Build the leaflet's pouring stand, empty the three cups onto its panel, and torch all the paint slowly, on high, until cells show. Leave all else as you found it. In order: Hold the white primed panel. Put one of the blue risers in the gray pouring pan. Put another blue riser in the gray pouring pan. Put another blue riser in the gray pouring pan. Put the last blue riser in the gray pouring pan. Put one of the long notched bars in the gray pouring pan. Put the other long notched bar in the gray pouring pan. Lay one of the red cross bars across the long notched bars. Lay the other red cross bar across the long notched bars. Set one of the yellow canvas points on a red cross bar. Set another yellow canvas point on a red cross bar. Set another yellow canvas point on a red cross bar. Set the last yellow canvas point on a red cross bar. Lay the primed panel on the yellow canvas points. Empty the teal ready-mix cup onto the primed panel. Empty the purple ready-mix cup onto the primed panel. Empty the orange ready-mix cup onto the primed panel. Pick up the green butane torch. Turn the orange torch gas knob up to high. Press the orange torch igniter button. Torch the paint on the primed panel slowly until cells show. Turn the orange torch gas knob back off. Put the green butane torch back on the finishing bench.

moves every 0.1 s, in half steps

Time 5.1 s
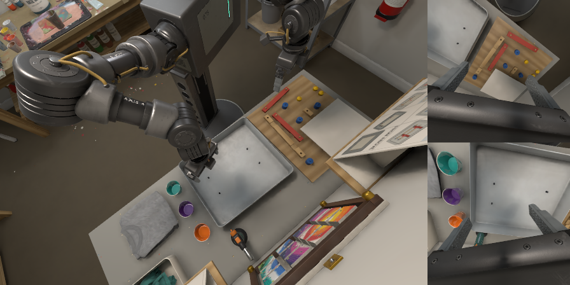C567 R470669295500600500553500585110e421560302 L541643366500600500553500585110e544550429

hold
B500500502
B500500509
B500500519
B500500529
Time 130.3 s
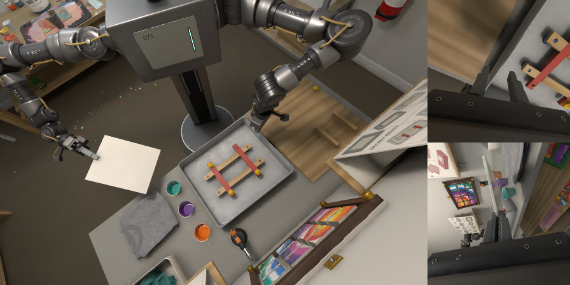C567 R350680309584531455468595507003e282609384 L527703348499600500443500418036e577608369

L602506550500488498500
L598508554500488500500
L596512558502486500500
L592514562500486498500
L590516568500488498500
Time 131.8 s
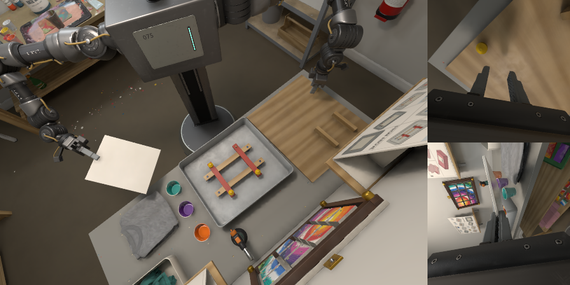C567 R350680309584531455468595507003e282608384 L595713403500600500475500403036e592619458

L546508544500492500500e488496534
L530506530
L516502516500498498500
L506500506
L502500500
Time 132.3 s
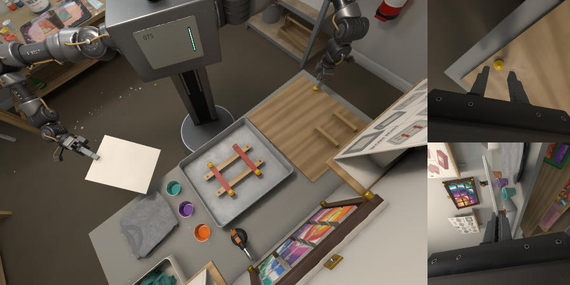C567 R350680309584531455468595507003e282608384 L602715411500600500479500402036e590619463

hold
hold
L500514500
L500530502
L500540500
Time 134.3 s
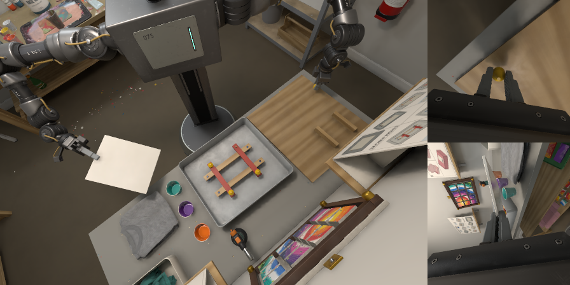C567 R350680309584531455468595507003e282609384 L601720409500600500478500402023e591618460

L440452440500514500500
L426474426500518500500
L420484420500518502500
L420486420500518502500
L420484420500518502500
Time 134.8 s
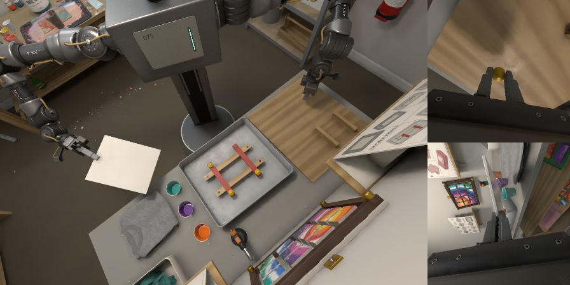C567 R350680309584532455468595507003e282608384 L580711389500600500463500407023e596618444

L420484420500520500500e514492384
L420484420500520500500e506486378
L420484420500518500500
L418486424500518502500
L416484428500518502500
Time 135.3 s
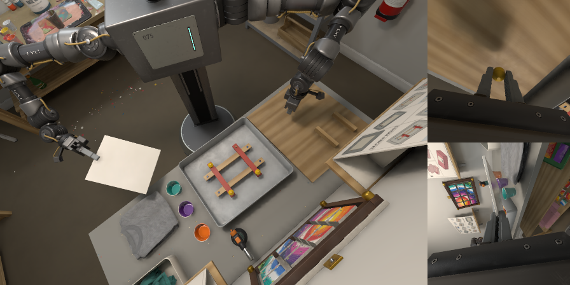C567 R350680309584531455468595507003e282608384 L559707368500600500447500415023e596615413

L410484432500520500500
L406484436500520500500e460482374
Re500498498 L402486440500518500500e450480378
L400486444500518502500e442470382
L398490454500520500500e430476384
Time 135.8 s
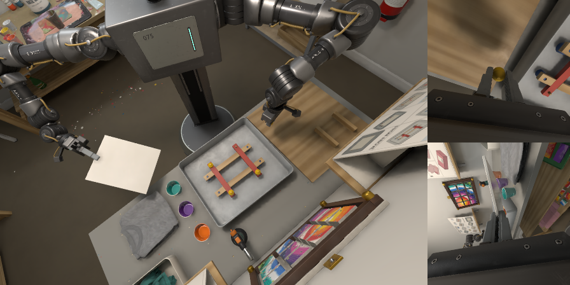C567 R350680309584531455468595507003e282608383 L534703352500600500433500425023e585611380

L396494462500520500500e426482392
Re498506508 L392500468500518500500
L392504468500518502500
L396512462500518502500
L404522456500518500500
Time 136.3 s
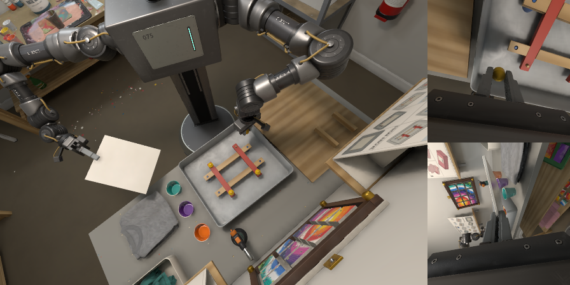C567 R350680309584531455468595507003e282609384 L506705342500600501422500438023e563610354

L420526456500516500500
L438524460498514502500
L458518472498510502500
L476510484
L490504492
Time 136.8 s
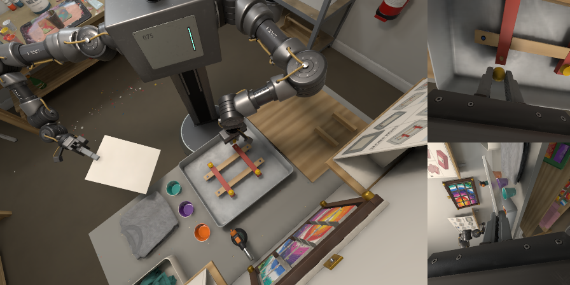C567 R350680309584531455468595507003e282609384 L494710335500600500416500445023e548615344

hold
hold
hold
L508506490
L514512482
L514518482
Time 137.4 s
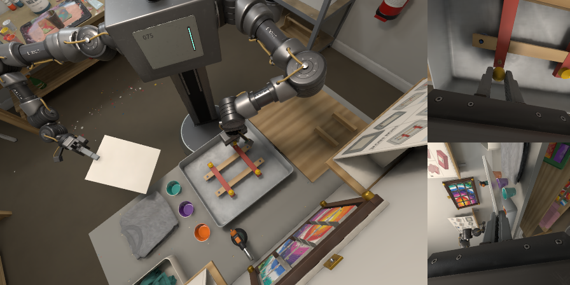C567 R350680309584531455468595507003e282609384 L495711332500600500416500445023e548616344

L512522486e500506500
L506526492e496510498
L502524498e494516498
L500522502e498518500
L500518500e498516500
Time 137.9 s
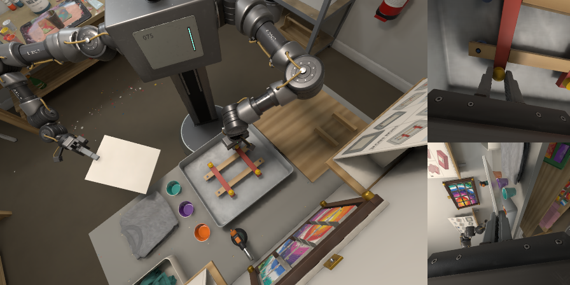C567 R350680309584531455468595507003e282609384 L496717331500600500416500445023e548619344

L500512500
hold
L500502500500502500500
hold
hold
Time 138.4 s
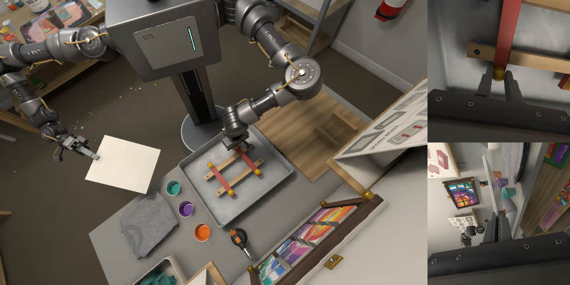C567 R350680309584531455468595507003e282609385 L496718331500600500416500446023e548620344

L500502500500500500513
hold
hold
hold
L500496502
L500486502
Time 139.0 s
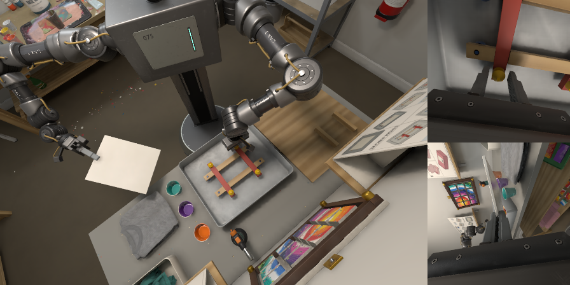C567 R350680309584531455468595507003e282609385 L496719331500600500416500446036e548620344

L500472500
L502450500
L502430500
L500428500
L500440500
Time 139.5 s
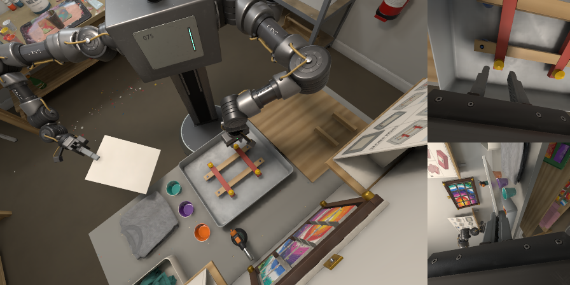C567 R350680309584531455468595507003e282609385 L496705330500600500416500446036e549611345

L500460502
L500476500
L500490500
hold
hold
hold
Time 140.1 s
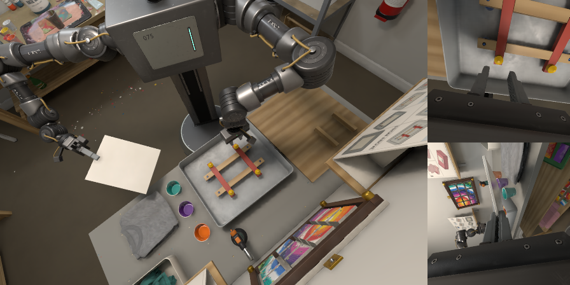C567 R350680309584531455468595507003e282609385 L496699331500600500416500446036e550606345

B500500506
B500500517
L502500500 B500500532
R504498498 L504500500 B500500544
R506498498 L506500502 B500500555
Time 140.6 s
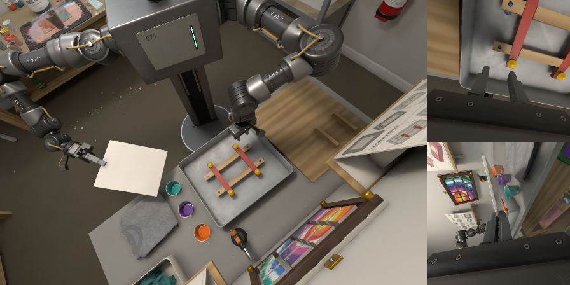C567 R362680301588531464468595504003e286609372 L506699337500600500422500437036e556606355

B500500563
B500500571
B500500576
R502498500 B500500578
B500500578
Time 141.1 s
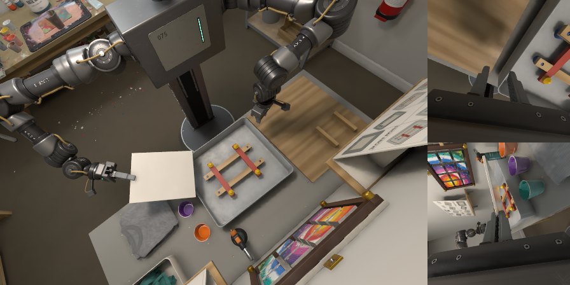C567 R395680287594531486468595496003e306609336 L526699357500600500439500421036e571606389

L500500502500498500500 B500500577
L500500502 B500500574
L500500500500500500500 B500500567
B500500559
R498500502 B500500548
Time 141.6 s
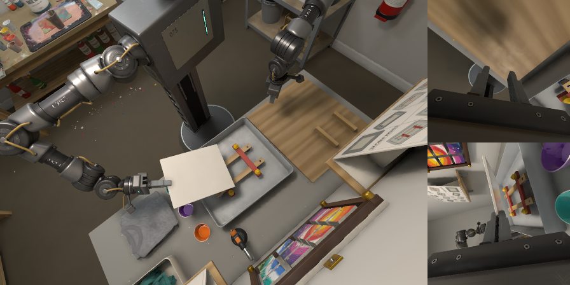C567 R436680282594532512470595488003e334609306 L542699385500600500464500407036e577606425

B500500536
R496500500 B500500524
B500500512
R496498500 L498498498
hold
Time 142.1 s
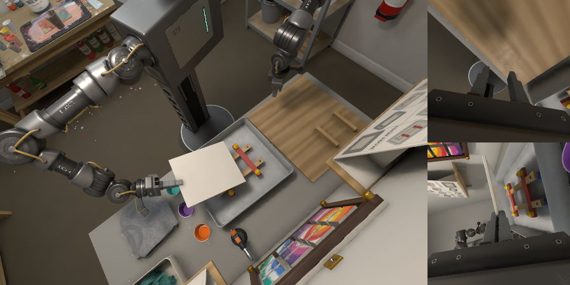C567 R445680282593532517471595486003e344609298 L545699391500600500469500405036e577606436

hold
R500500500
hold
hold
hold
R514502504500498498500 L508498486496508496488e494488490
